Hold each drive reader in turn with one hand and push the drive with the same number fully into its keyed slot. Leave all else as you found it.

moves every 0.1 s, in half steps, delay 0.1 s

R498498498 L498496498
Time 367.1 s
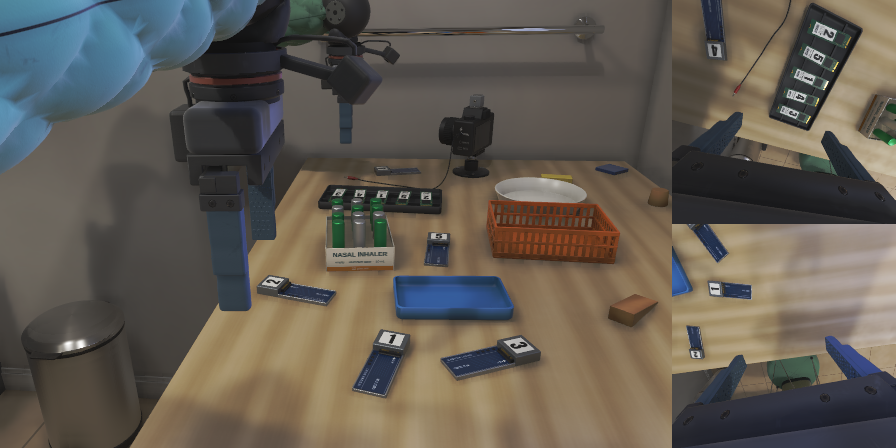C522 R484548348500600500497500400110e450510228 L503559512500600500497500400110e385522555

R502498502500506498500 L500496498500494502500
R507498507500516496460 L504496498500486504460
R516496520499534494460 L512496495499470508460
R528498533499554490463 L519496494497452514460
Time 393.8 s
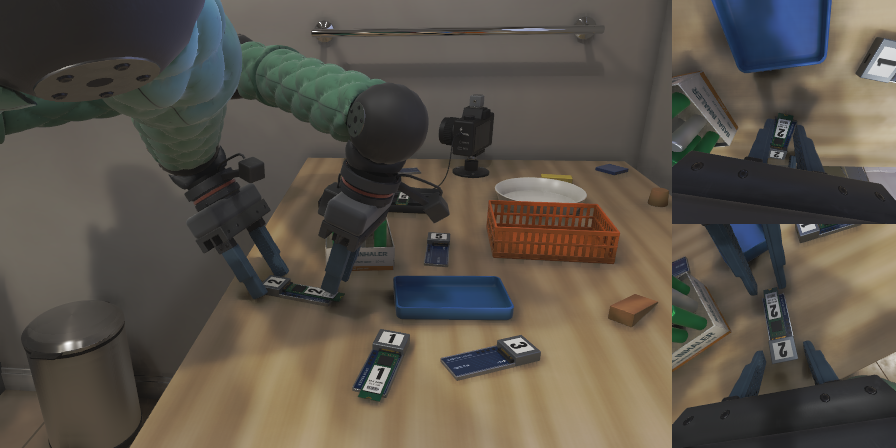C522 R477588417549585481464500407053e470493313 L499580410472595510461499408028e449522511

L499404508500496502500e496464500
R500490498 L499408530503486506500e487462509
R500478500 L500418556503472510500e469448527
R504460498500504502500 L499436587503456514500e453458545
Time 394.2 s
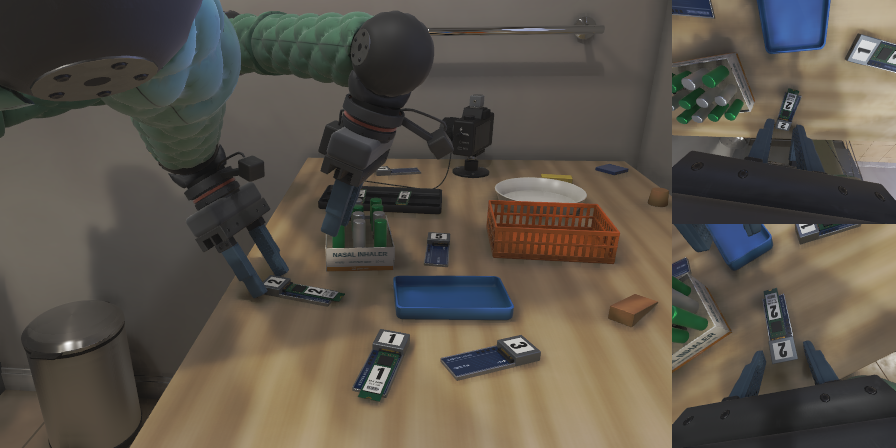C522 R478587417549585481464500407053e470493312 L499564414468594509468499405028e447515513

R511446493502514502500 L499464607504446516500e444492558
R530450481502530502500 L499484623502440518500e435516567
R549468471502550504500 L501494625500440518500e433522565
R564486463503566506500 L501496621498442518500e434522559
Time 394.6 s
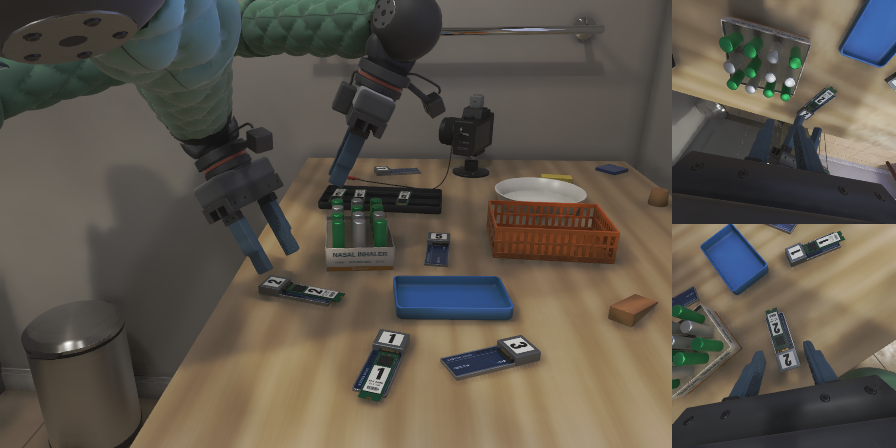C522 R484577414542586472445500416053e469490309 L499557440456589493513498401028e430511529

R576494456504576504500 L500498619498440518500e433524555
R579498451504582504500 L501496623496438519500e431528554
R579496451506582503500 L501496623492440517500e431528550
R578496454506580501500 L499498621490442515500e430526546
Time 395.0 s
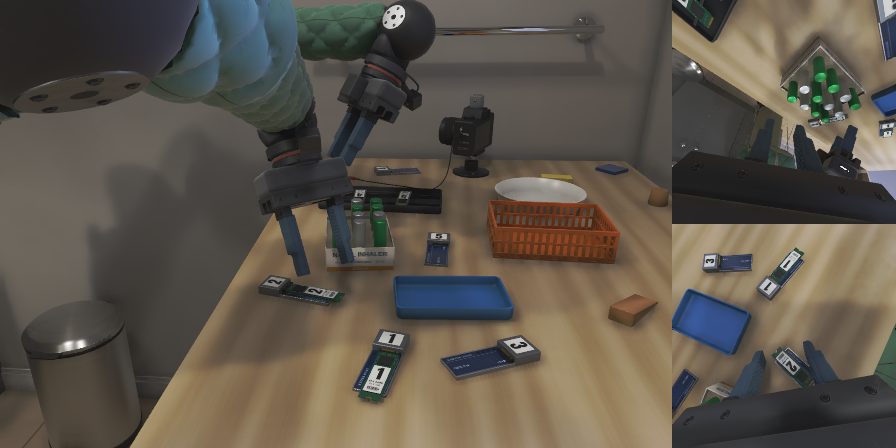C522 R500577405519589458409500459053e471495307 L500557466452582469553499415028e414516542

R578498454506580501500e503512506 L499502621490440515500
R576496456506576499500e499498510 L500512615487442513500
R580492455506578497500 L499528619485442512500
R578498454506580497500 L498548617485442510500
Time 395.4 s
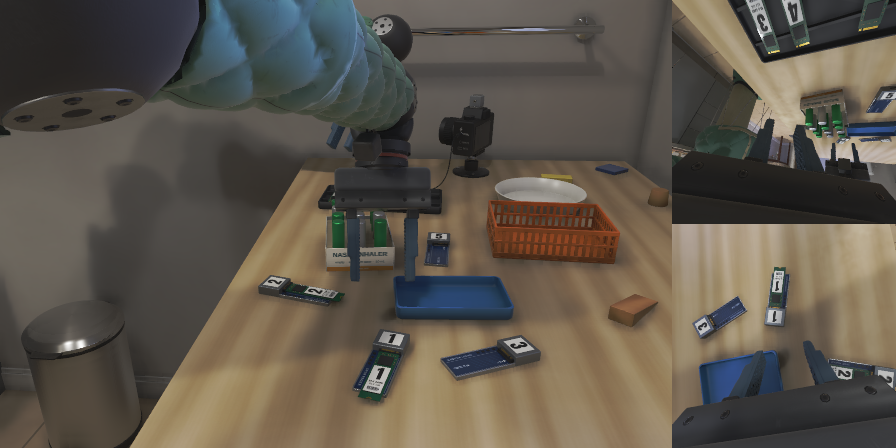C522 R517577396493591458401500516053e471496305 L500560491463574443584500446028e396522551

R579500451508582497500 L502570612487444507500
R579498451508580497500 L502578590488454505500
R580498453506580495500 L498572561492470503500
R576498456503576494500 L498556534496482500500
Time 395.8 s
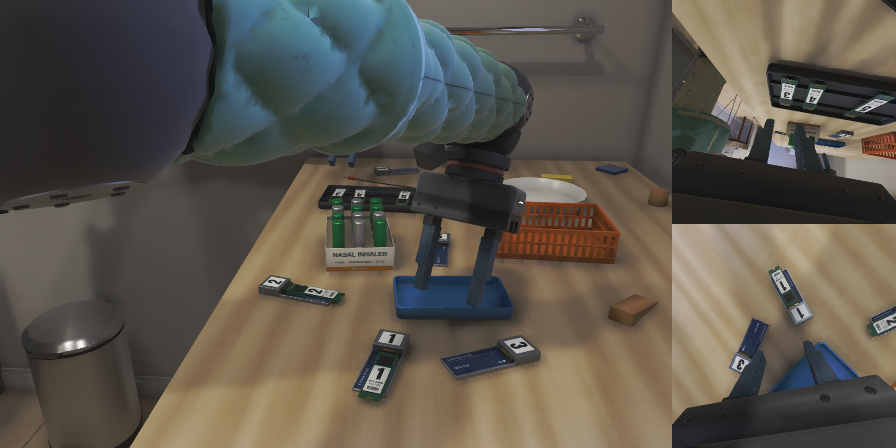C522 R534577386473592473428500569053e473504300 L501576511482566427597500476028e383528556

R570498458503570494500 L497536512
R558504464504560496500 L498518502
R541518473502544496500e506532517 L500506496
R521528486500524498500
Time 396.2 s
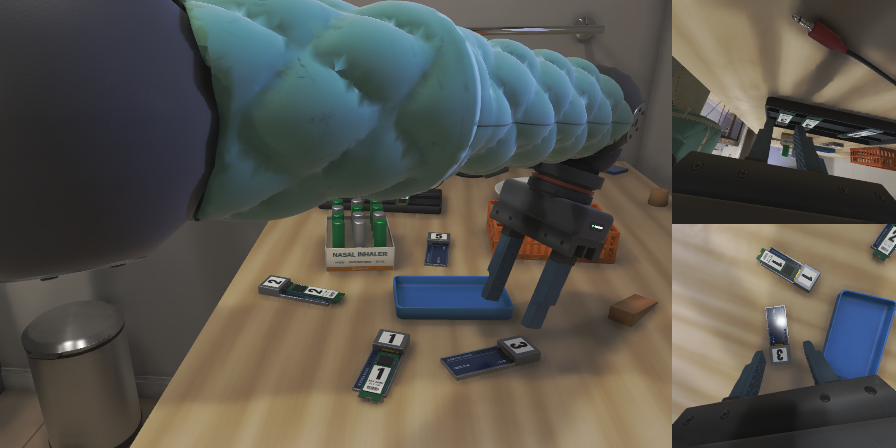C522 R547579379467594488464500593053e474508298 L500582513485566426598500480028e382530556

R508526495
R500516498
R498506498
R498498496502500498500
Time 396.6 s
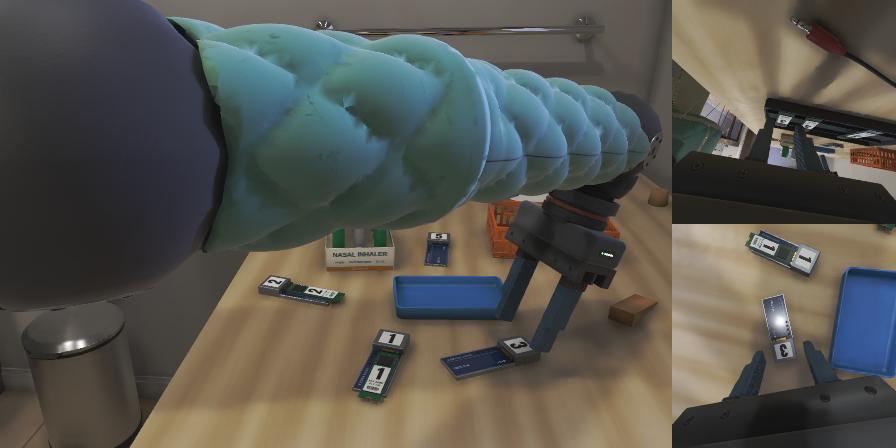C522 R548583379467594489468500595053e474510298 L501582513484566427598500479028e382530556

hold
L498496498
hold
hold
hold
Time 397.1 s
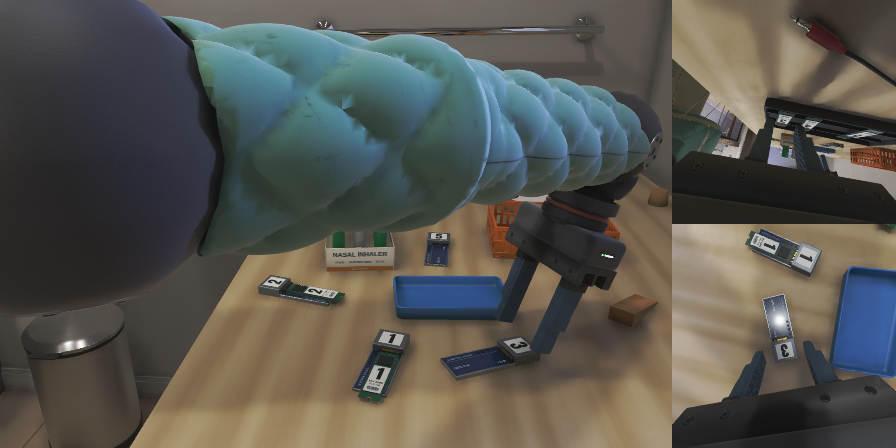C522 R548583379468594489468500595053e474510298 L501582513484566427598500479028e382530556

hold
R498508498 L498504498
R498518500 L498514498
R498522500 L498518500
R500518498 L498512500
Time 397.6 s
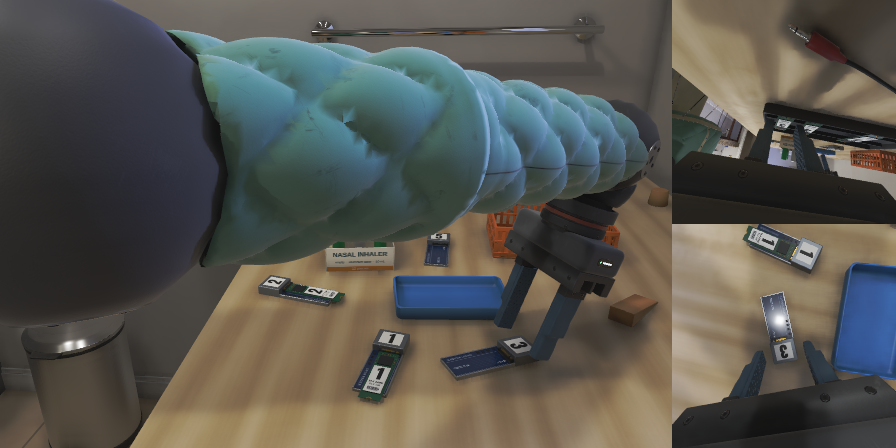C522 R548587379468594489468500595053e474512298 L501585513484566427598500479028e383531556

L498504498
R498500498500500500500
R496496498
R496498498500500500460 L496496498500500500472
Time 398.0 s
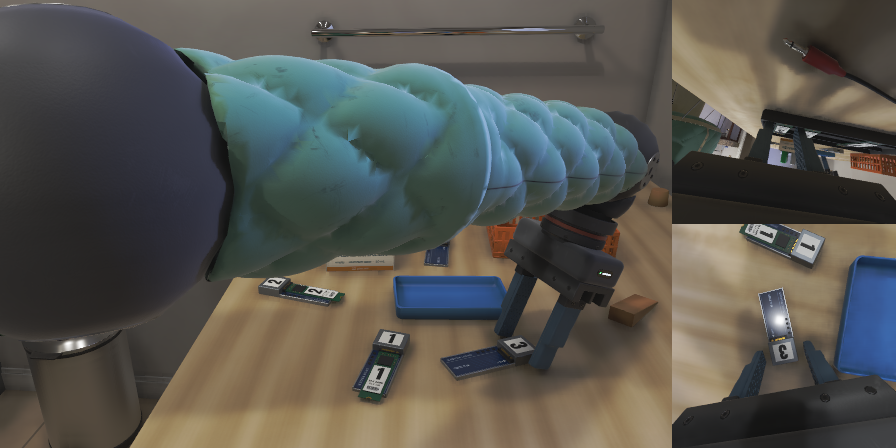C522 R548588379467594489468500595053e474513298 L501586513484566427598500479028e383531556

R498498498500500500460
R498496498500500500460
R498496498500500500465
hold
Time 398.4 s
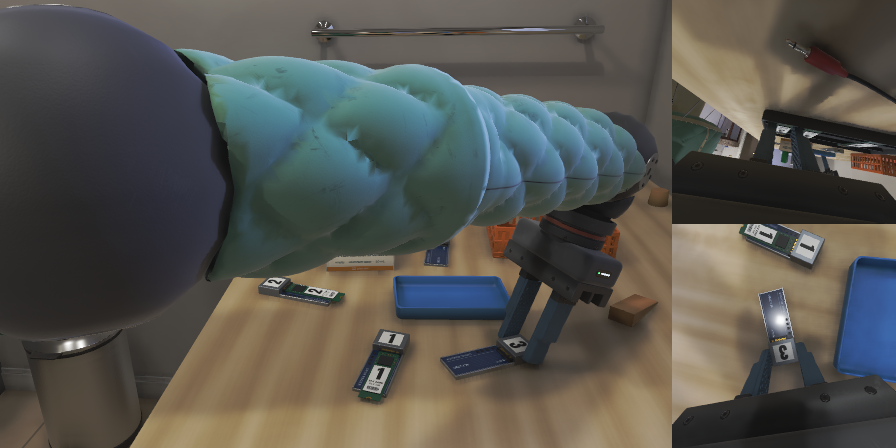C522 R548588379467594489468500595034e474513298 L500586513484566426598500479021e383531556

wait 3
L498484498
L498466496
L497440488504508498500
L491420475508520497500
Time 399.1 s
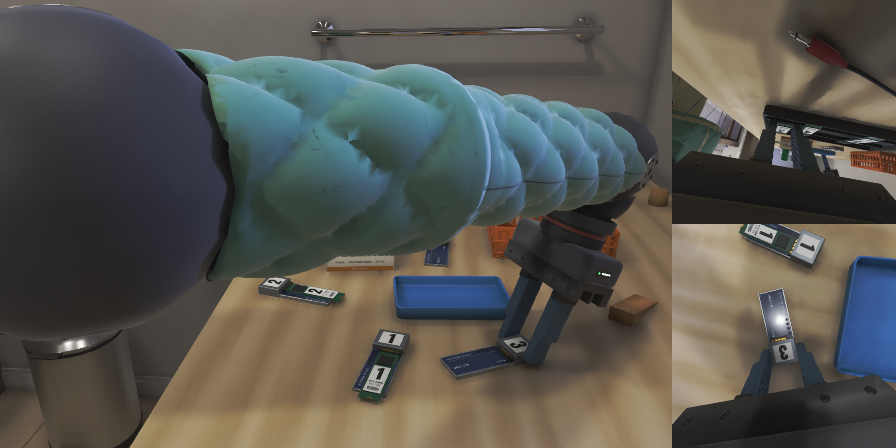C522 R548588379467594489468500595034e474513298 L500582513484566427598500479021e382530556

L487404449514540495500e550474483
L480404430519558492500e572462474
L479416414523572488500e579466469
L476434410525576485500e583470465
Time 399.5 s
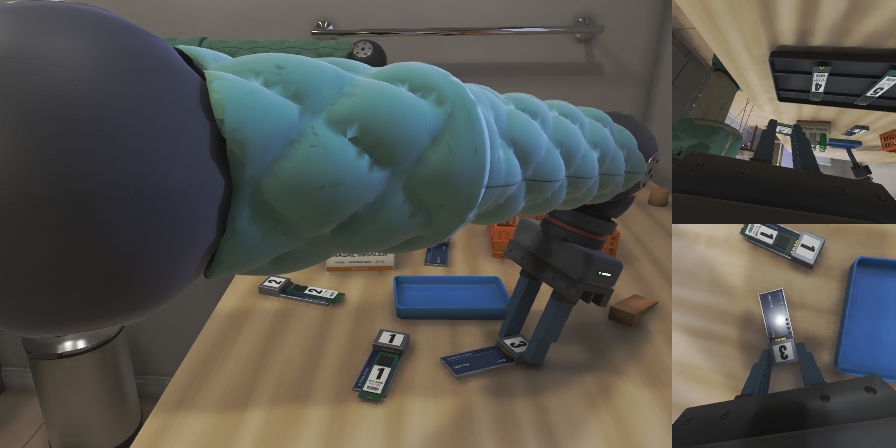C522 R548588378467594489468500595034e474513298 L498564502467575443586499449021e392523553

L476460406520578482500e577474466
L478478404516580480500e577478464
L482492403512580479500e571480464
L484496403508580479500
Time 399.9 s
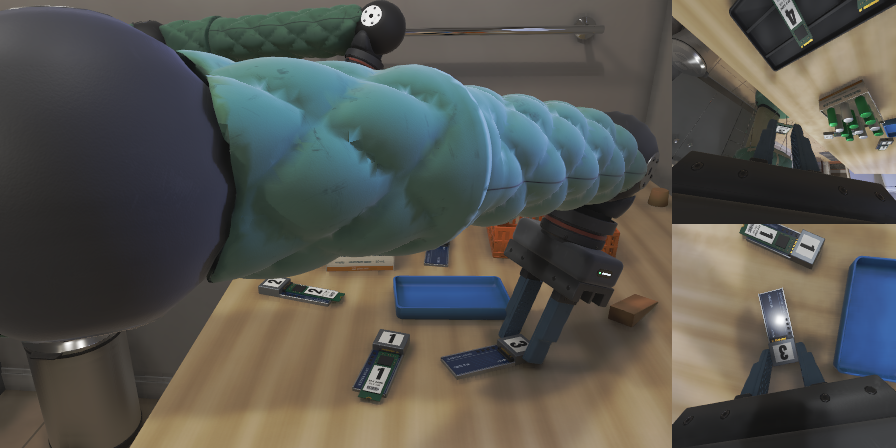C522 R548588379467594489468500595034e474513299 L493557483455586477545500411021e404518547

L487496401504582479500
L492496402502582482500e568482459
L493496400499580486500e567460453
L497496398497582488500e569440444
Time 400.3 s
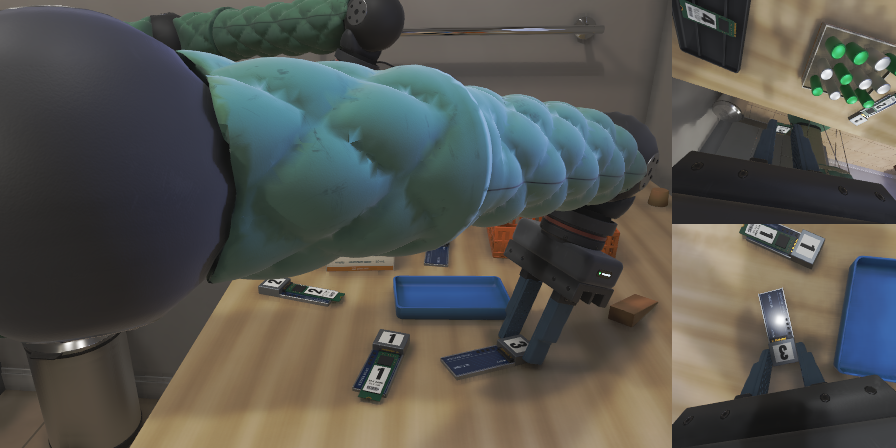C522 R548588379467594489468500595034e474513299 L491557462462593505487500401021e417512539

L504496401497582492500e570440438
L509496398497584494500e573440430
L514496400500582498500e574444424
L517496398502584502500e576442416
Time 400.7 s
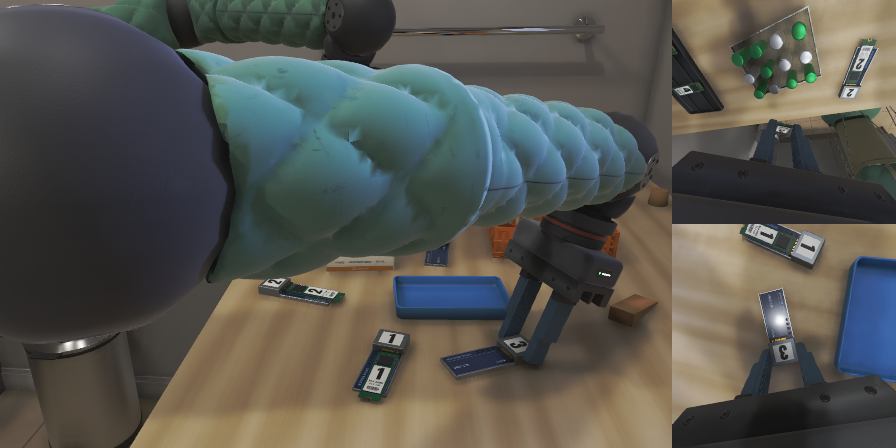C522 R548588379467594489468500595034e474513299 L493557442475594522433500425021e430499526

L523496399504582504500e577452409
L528496401508580503500e570444402
L532496402512582503500e567448396
L536494400514582501500e565464397
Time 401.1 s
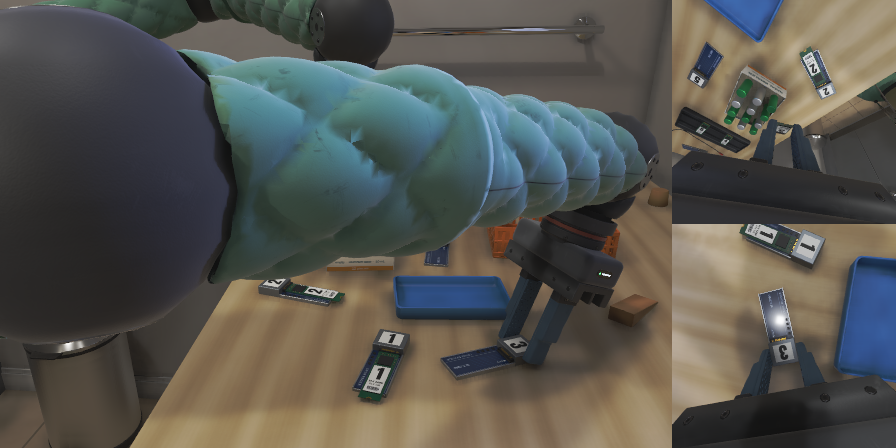C522 R548588379467594489468500595034e474513299 L499557421491592537403500476021e444486507

L540496399518582498500e564480399
L542500401520582496500e558486401
L544508405521580492500e551492408
L548520404521578488500e545500415
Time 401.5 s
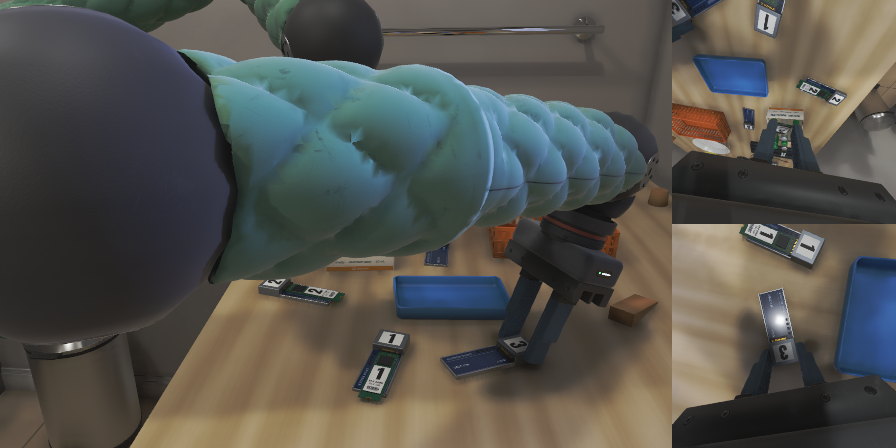C522 R548588379467594489468500595034e474513299 L507557401517586547406499534021e454480487

L552542402520580484500e544512419
L552562404520580480500e545540435
L549576412516574478500e543558451
L544584421512566479500
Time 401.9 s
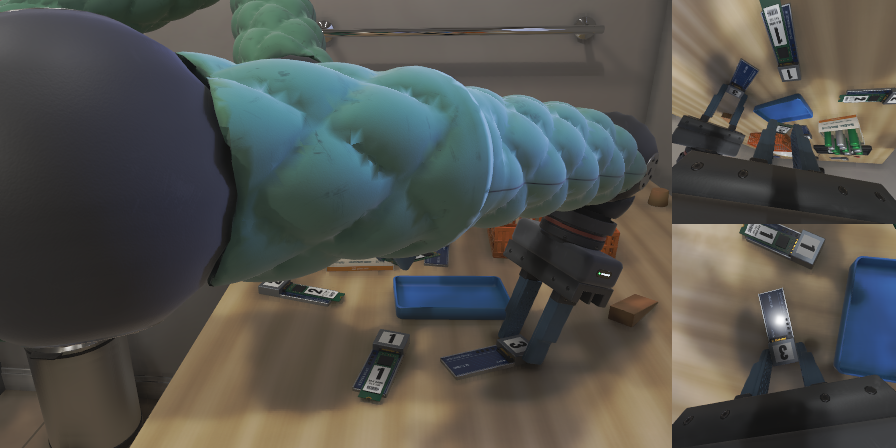C522 R548588379467594489468500595034e474513299 L518568381552575540439499580021e463485473

L532580440508550483500
L518568462503532488500
L508548483499514494500
L502530496500504498500
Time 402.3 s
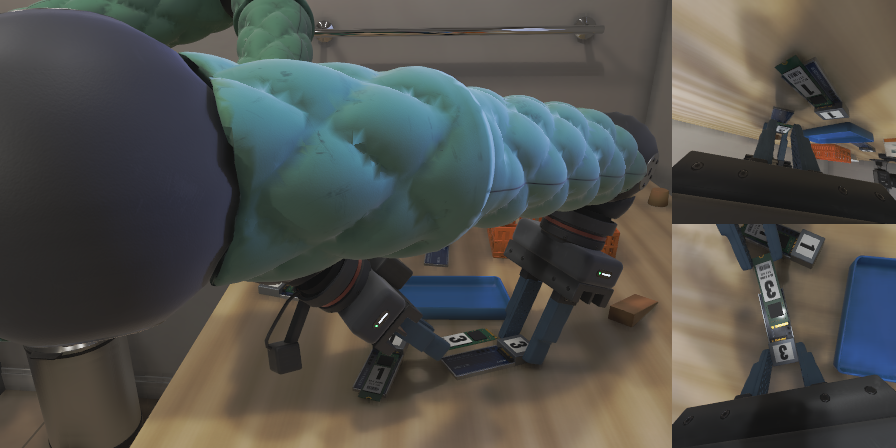C522 R548588379467594489468500595034e474513299 L525584370570567525467500594021e467492468

hold
L498502500
hold
hold
hold
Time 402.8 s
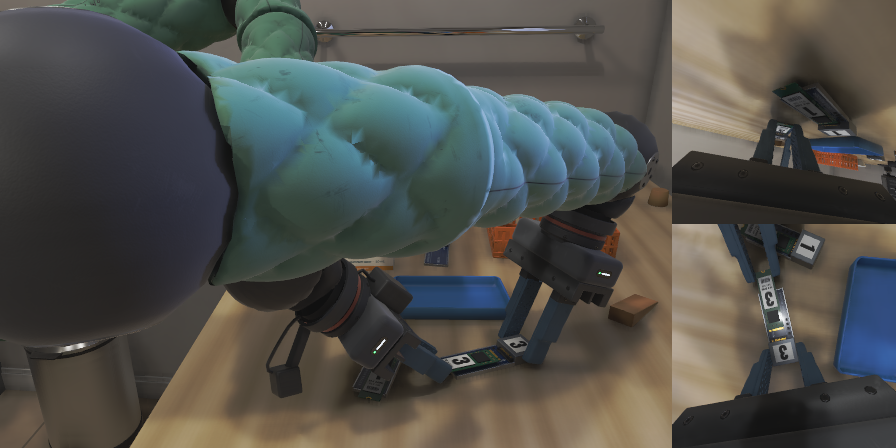C522 R548588379467594489468500595034e474513299 L525586370570567524468500595021e467494468

hold
L498498500
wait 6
L502498500
L508500499
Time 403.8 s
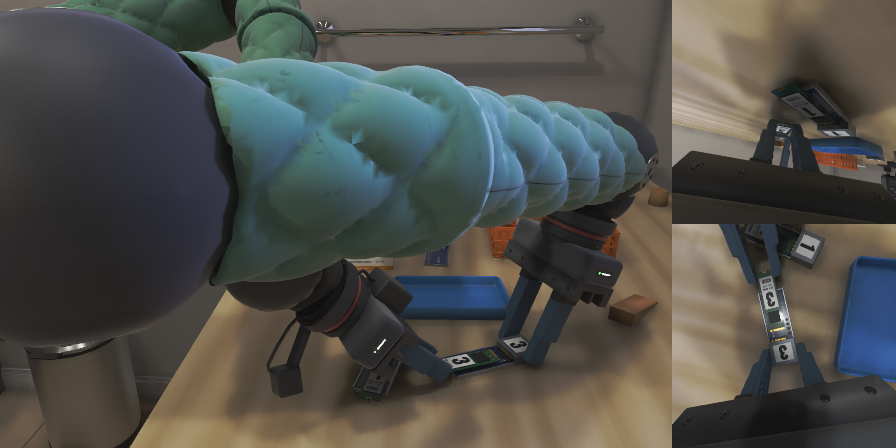C522 R548588379467594489468500595034e474513299 L525587370570567524468500595021e467494468

L508500499498502500500
L506498499
L502496500500500498500
hold
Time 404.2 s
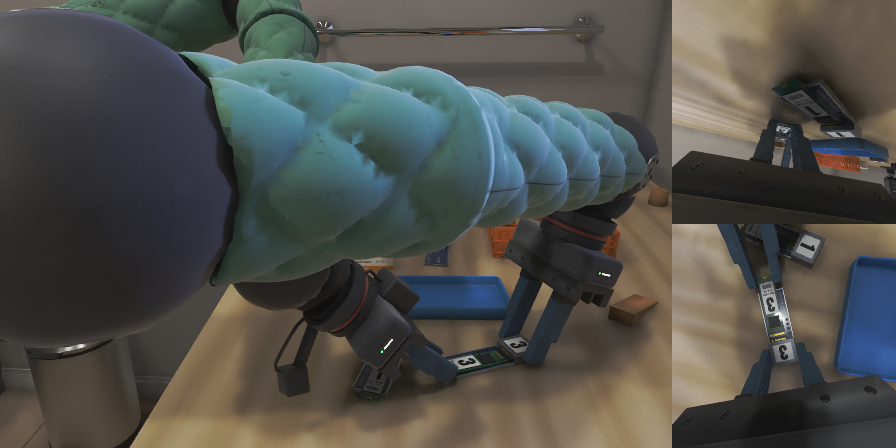C522 R548588379467594489468500595034e474513299 L527587370570567523468500595021e467494469

hold
hold
L500498500
hold
L502496502
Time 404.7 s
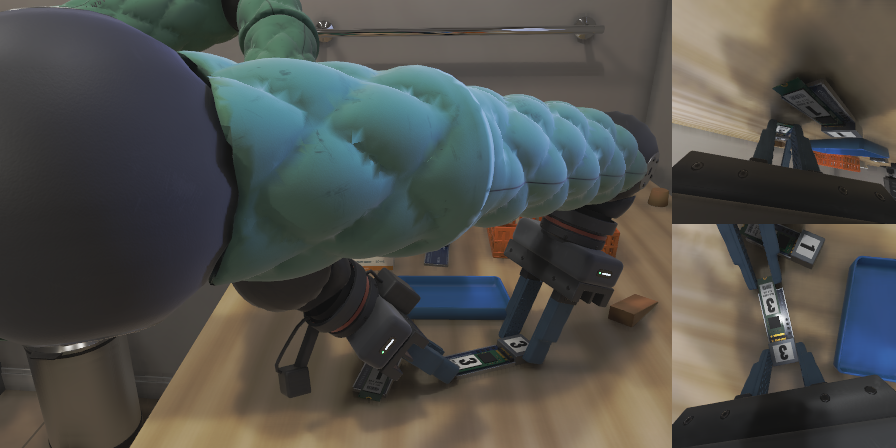C522 R548588379467594489468500595034e474513299 L527587370570567524468500595021e467495469

L504496502
L508496501
L510498503
L513498505
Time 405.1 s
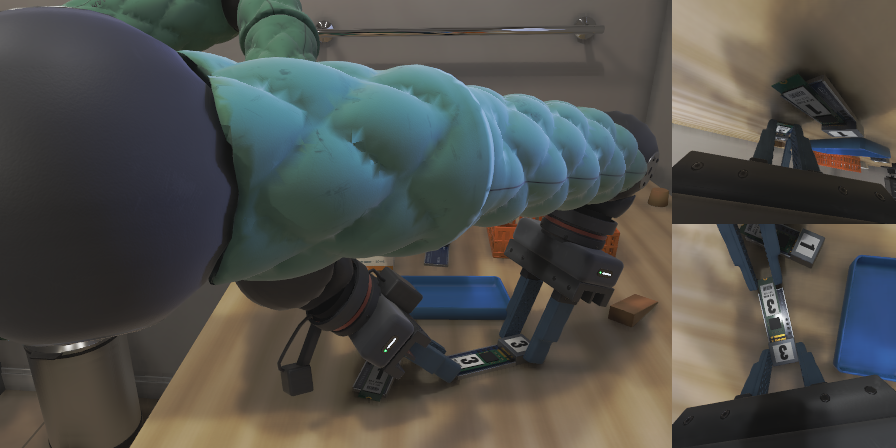C522 R549588379468594489467500595034e474513299 L528587371570567523468500595021e467495469

L515498506
L517496506
L517496506e504506496
hold
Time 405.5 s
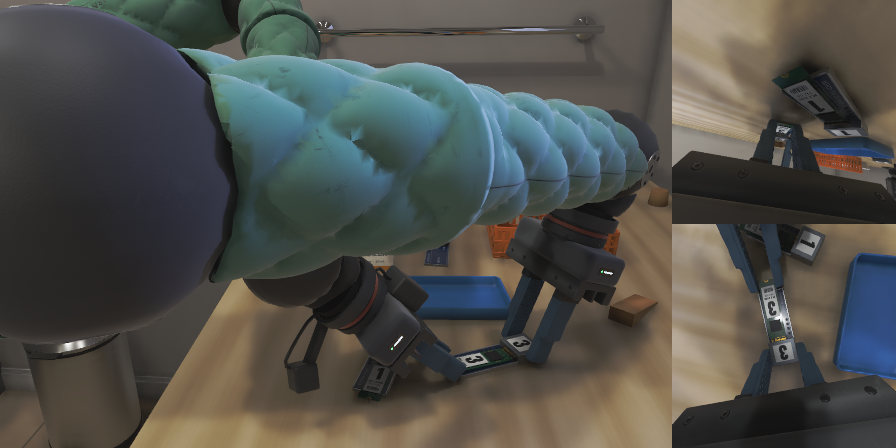C522 R549588379469594489468500595034e474513299 L529587371570568523468500595021e467494470

L510498503
L504498500
L496498498
L492498497
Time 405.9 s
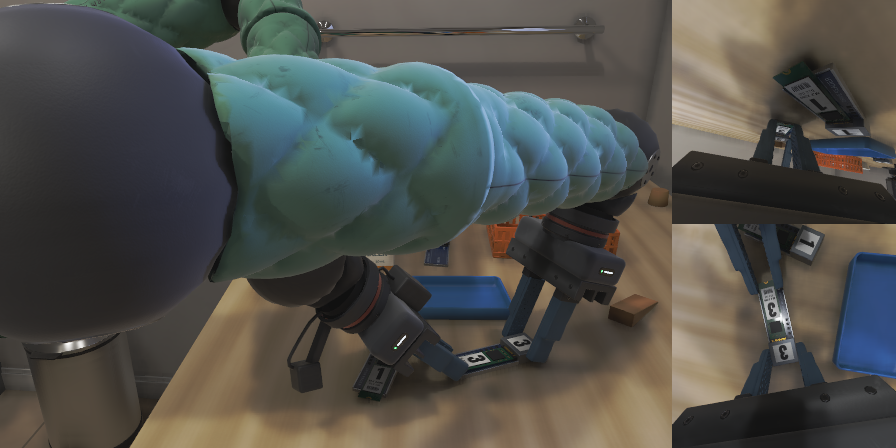C522 R549588379468594489468500595034e474513299 L529587371570568523468500595021e467494469

L490496497
hold
L494496497
L496496496
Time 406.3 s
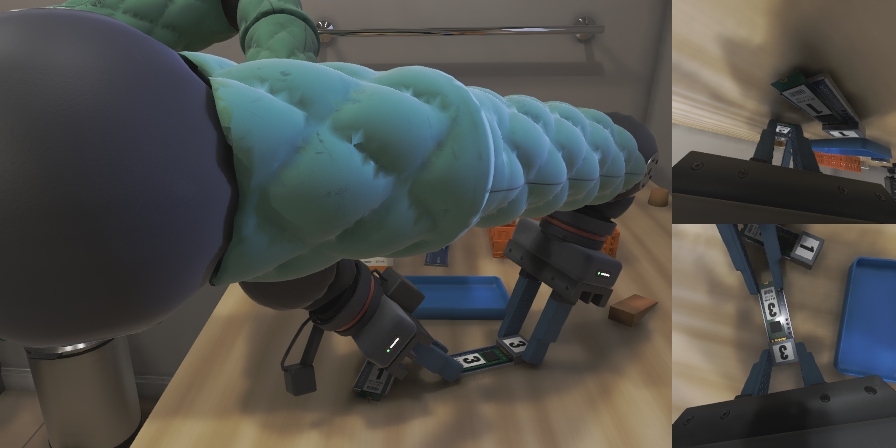C522 R548588379467594489468500595034e474513299 L528587371571567524468500595021e467494469

hold
hold
R500496498500500498519 L496496498500500500510
L496496498500500500507
hold
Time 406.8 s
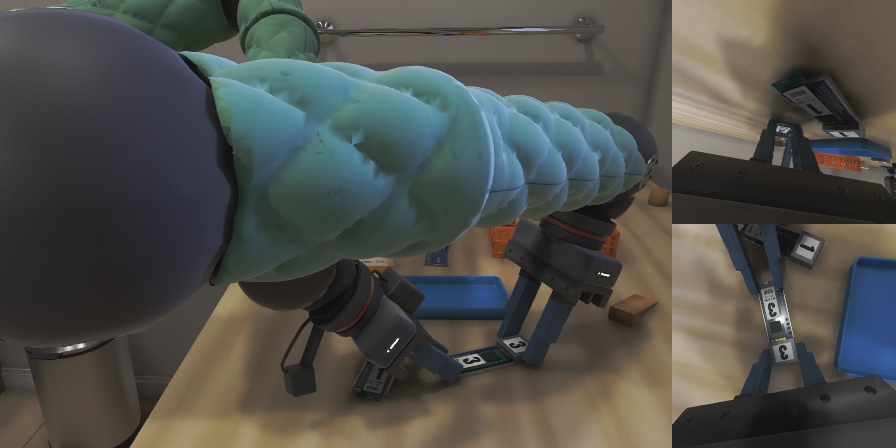C522 R548588379467594489468500595054e474513299 L528587371571567524468500595028e467494469

hold
R498490498 L498490496
R498476498 L498476498
R498448498 L489450495
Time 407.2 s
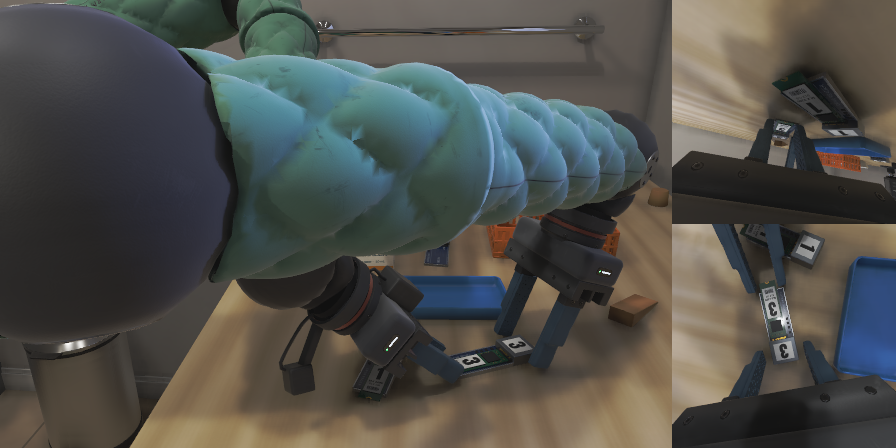C522 R548587379468594489468500595053e474512299 L528585371570567524468500595028e467493469

R496418498 L477422492
R496400498 L456406485e484454500
R498394498 L433400477e483446494
R498412498 L431416475e487456489
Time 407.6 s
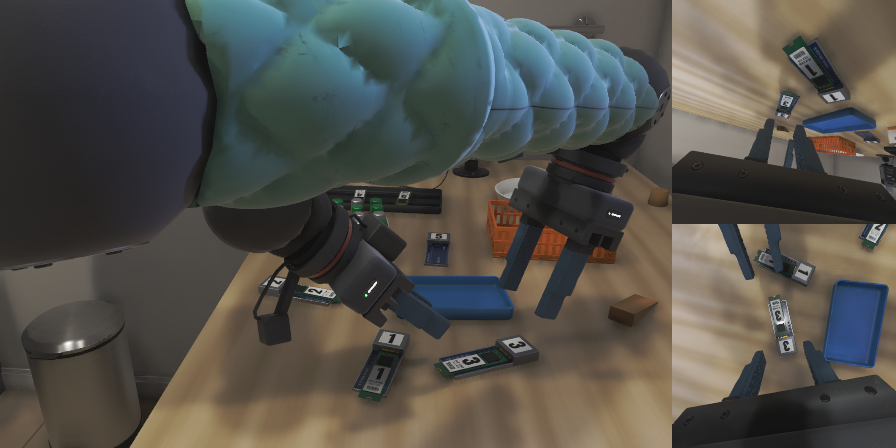C522 R548568379468594489468500595053e473502298 L519568368571567523468501595028e463482470

R498438498 L448440479
R500464498 L468466487
R500484498
hold
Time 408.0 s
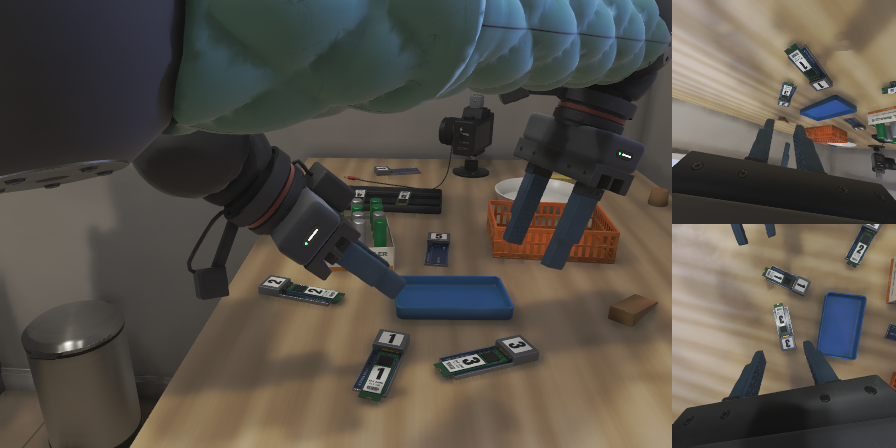C522 R548559379468594489468500595053e472499299 L512560365571567524468500595028e461477469

L498496498
hold
hold
hold
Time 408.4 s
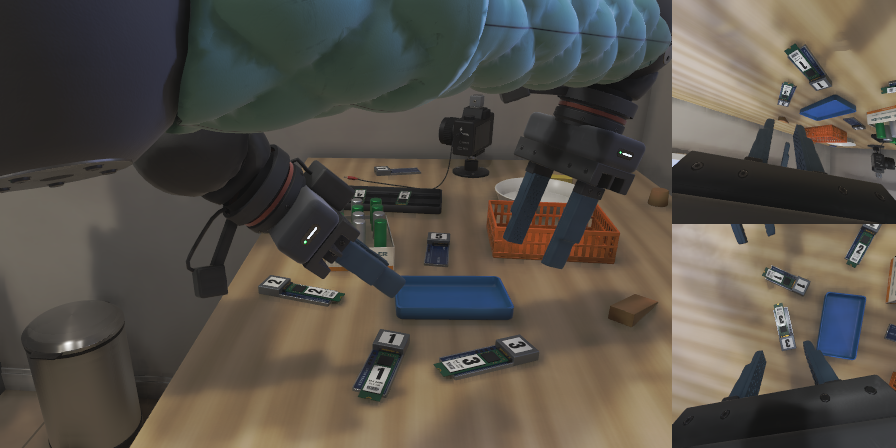C522 R548559379468594489468500595053e472499299 L512559365571567524468500595028e461477469

L498498496
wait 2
L498496498
hold
B500500501
B503500507
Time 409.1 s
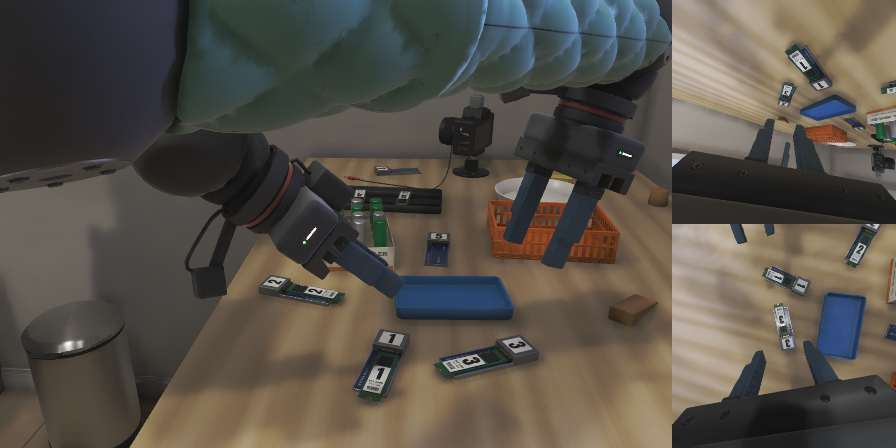C522 R548560379468594489468500595053e472499299 L512560365570567524468500595028e461477469

B507499520
B512498534
B516498547
B520498558
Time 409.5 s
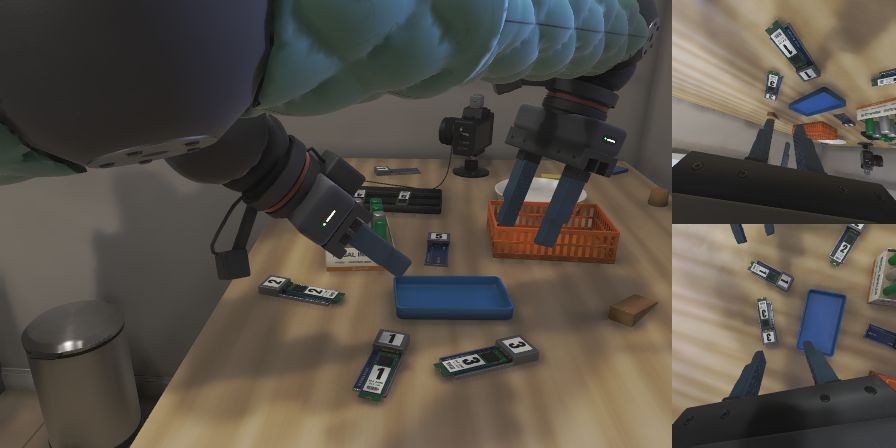C522 R551560398469594486459500591053e482499312 L516560381568567530459500591028e456477480

B524498567
B526497573
B525498573
B525498574
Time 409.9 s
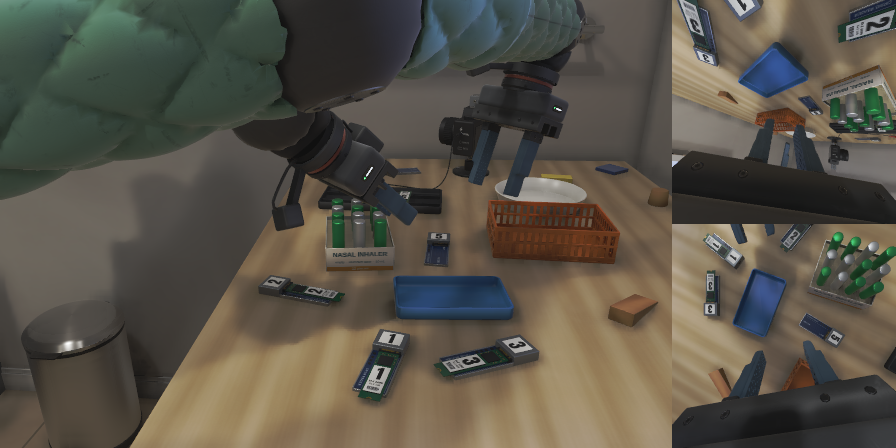C522 R550560442472594480442500581053e500499344 L519560419561567543442500581028e440477503

B523498567
B521498560
B518498550
B513498537
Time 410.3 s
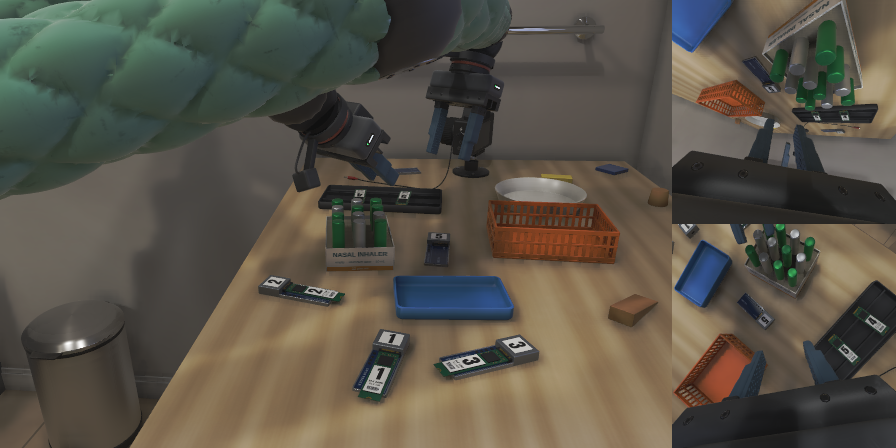C522 R542560479476594475428500570053e509498374 L515560451552567553429501570028e423477520

B508499522
hold
hold
hold
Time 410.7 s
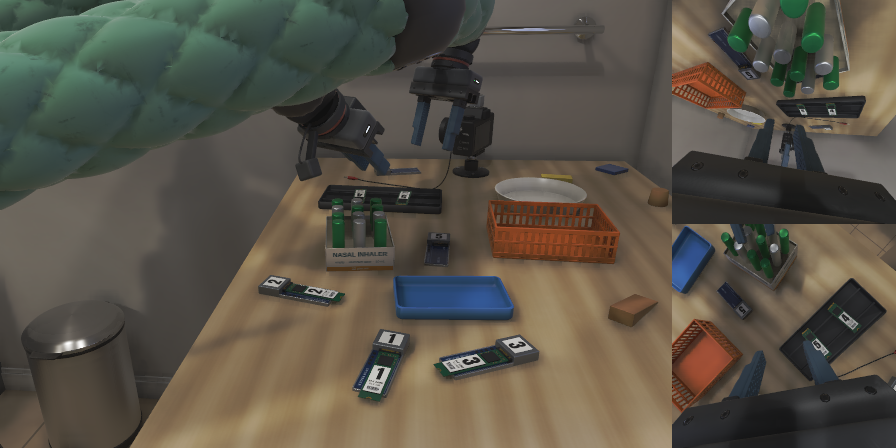C522 R540559487477594474426500567053e511498380 L514559458550567555426500567028e419477524

hold
hold
hold
hold
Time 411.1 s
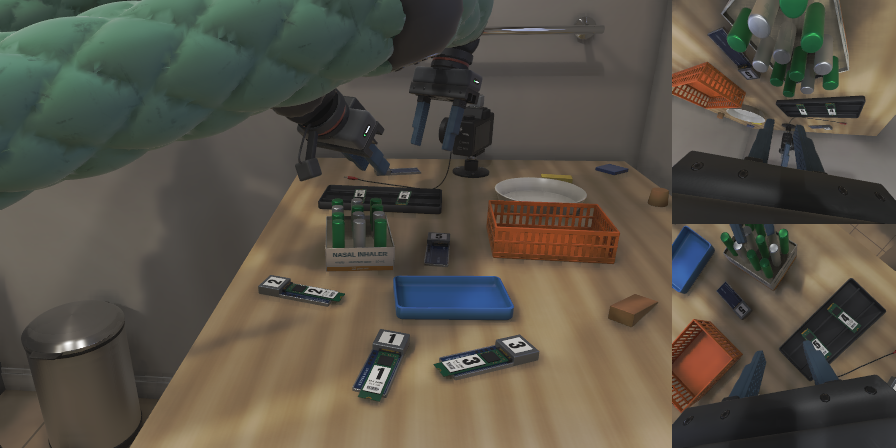C522 R540560488477594474426500567053e511499381 L514560458550567555426500567028e419477524

hold
L491496511498492502500
L483498528492482505525
L468498556485464510500
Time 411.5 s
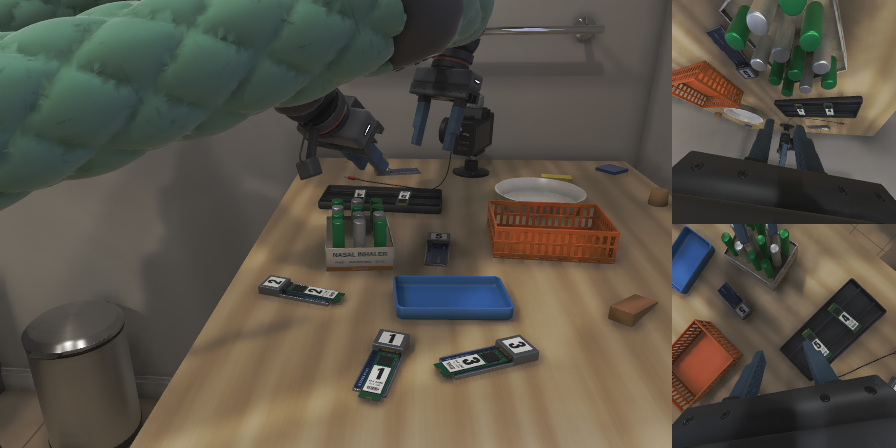C522 R540559487477594475426500567053e511499381 L513560461546569556422501563031e418477525

R498498498 L454498579479450514500
L444496594473438515500e455530549
L440496601469430511500e444534556
L440496601467428508500e436540559
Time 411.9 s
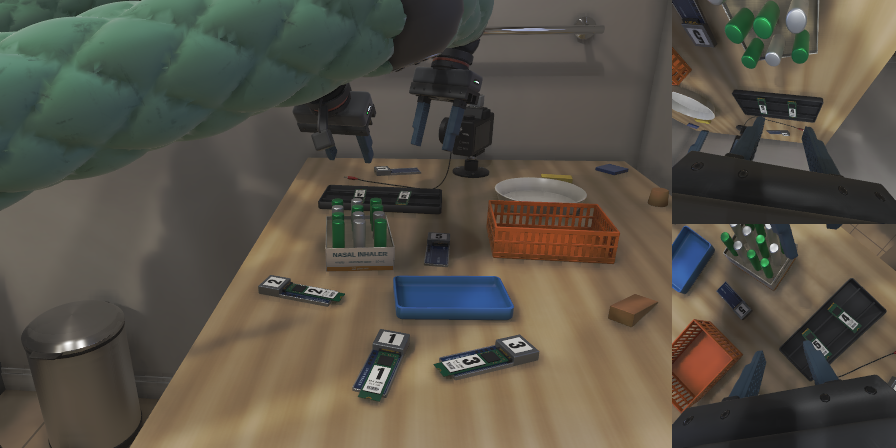C522 R540560487477594474426500567053e511499381 L502559480515582555403501525053e407482536

L442498597464428504500e428546562
L447496590464428500500e426548558
R498496498 L452496581465428496500e423546554
R488496503500494500500 L455496573467426489500e421548551
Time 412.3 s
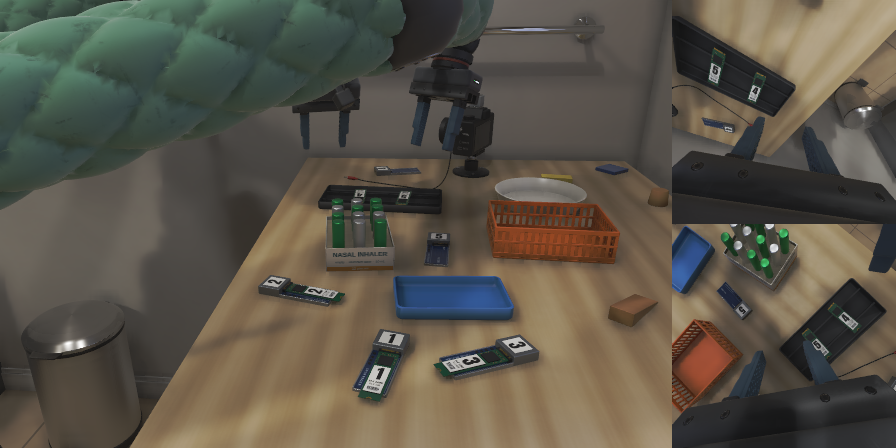C522 R539560487477594474426500567053e511499380 L491560499492594532404501472053e389490548

R475496515498486502479 L459496565468428485500e420546545
R455500533496472502500 L462496558470428481500e416544541
R437504549496460502500 L467496550474428479500e413542537
R418518561494452503500 L470496541477428474500e415540531
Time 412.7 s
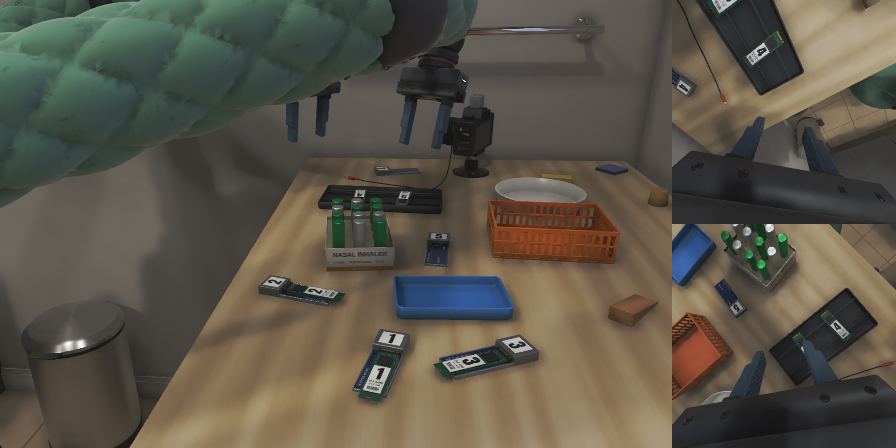C522 R531560494481593469415500552032e507499389 L483559512494600507431501428053e370498558

R414534563494450503500 L473498533479428470500e412540527
R418558563494450503500 L479498526484428467500e418534521
R427572556494454503500 L482496522486428467500e421530516
R446576540496466500500 L486496516492432467500
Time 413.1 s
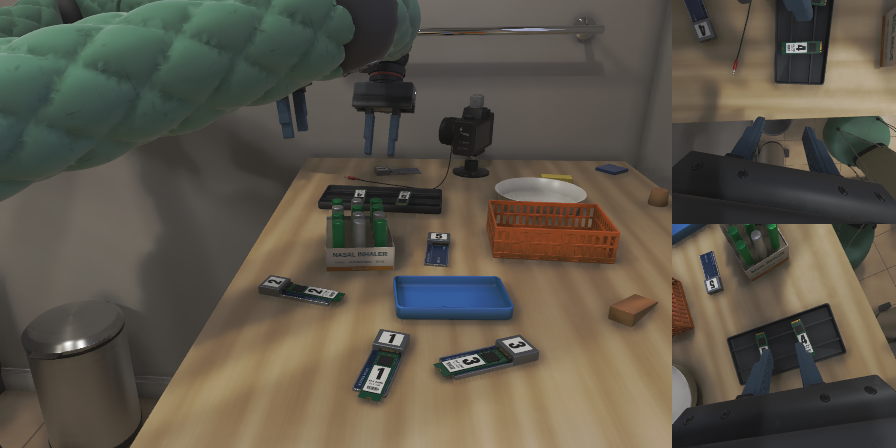C522 R515571507492591460402500520032e497505405 L478560519516599497476501403053e350504562

R464566524498478500500 L487496511497438468500
R485546508 L490496505499454476500
R494528501500498500500 L494496501499472486500
R500510498 L498496498499488494500
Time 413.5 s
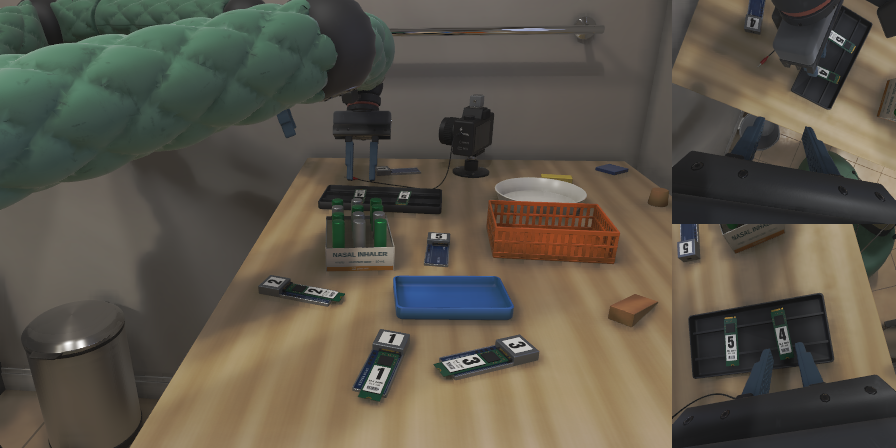C522 R510582511496590458401500510032e495511409 L476559521534594503511500401053e340507563

R500502498
hold
hold
L500498498
hold
